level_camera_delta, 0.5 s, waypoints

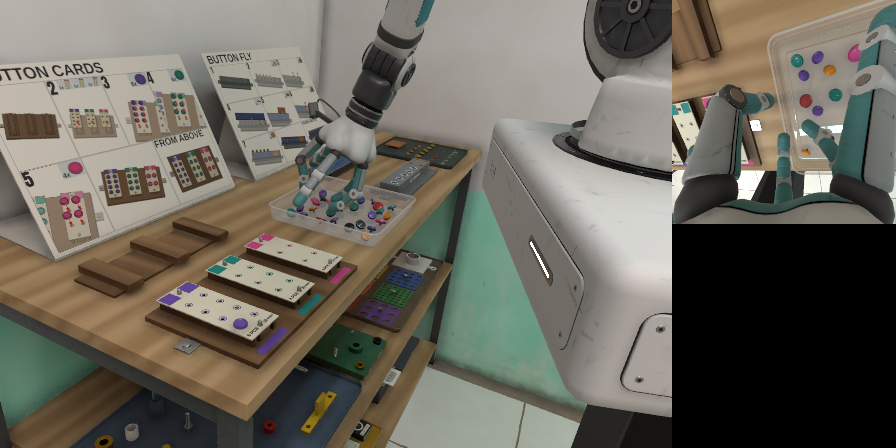R 1 319 837, -36 93 2, 93 36 -6, 48, tips 0 -32 146, 110 -35 131, 19 26 147, -19 26 146, -113 -37 129. Base. Camera 393, 3 41 91, 100 -8 0

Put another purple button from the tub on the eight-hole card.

R510515537500533497501t500500500i503499496m500500500r500500500l500500500
